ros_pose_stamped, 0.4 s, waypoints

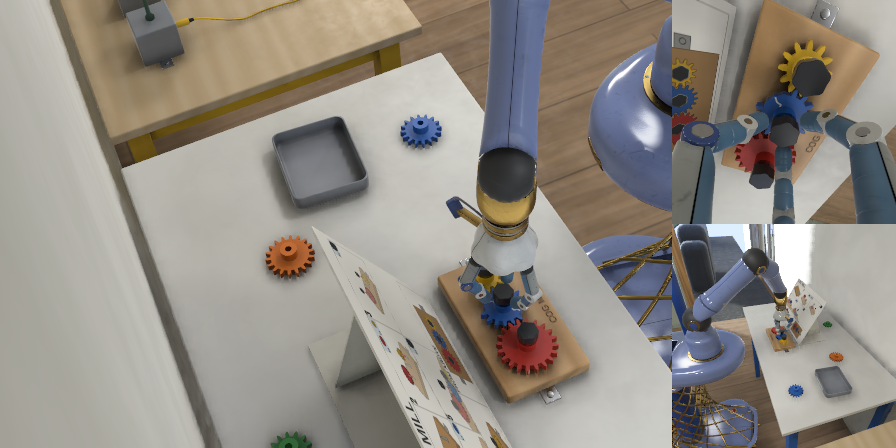R 430 245 74, 1 1 -100, -100 -7 -1, 34, tips 0 -25 146, 22 13 146, -21 12 145. Base. Camera 671 1060 1300, -2 -63 -78, -98 17 -11
pose: {position: {x: 0.4304, y: 0.2445, z: 0.0740}, orientation: {x: -0.730, y: 0.684, z: -0.001, w: 0.006}}
gripper: {position: 0.0338}
thumb: {thumb_x: 0.0000, thumb_y: -0.0250, thumb_z: 0.1459}
index: {index_x: 0.0220, index_y: 0.0131, index_z: 0.1457}
middle: {middle_x: -0.0212, middle_y: 0.0115, middle_z: 0.1455}
base: {forward: 0.0000, left: 0.0000, turn_left: 0.000}

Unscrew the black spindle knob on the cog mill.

pose: {position: {x: 0.4301, y: 0.2450, z: 0.0762}, orientation: {x: -0.364, y: 0.931, z: 0.002, w: 0.007}}
gripper: {position: 0.0368}
thumb: {thumb_x: 0.0000, thumb_y: -0.0260, thumb_z: 0.1462}
index: {index_x: 0.0227, index_y: 0.0132, index_z: 0.1461}
middle: {middle_x: -0.0228, middle_y: 0.0131, middle_z: 0.1465}
base: {forward: 0.0001, left: -0.0001, turn_left: 0.000}
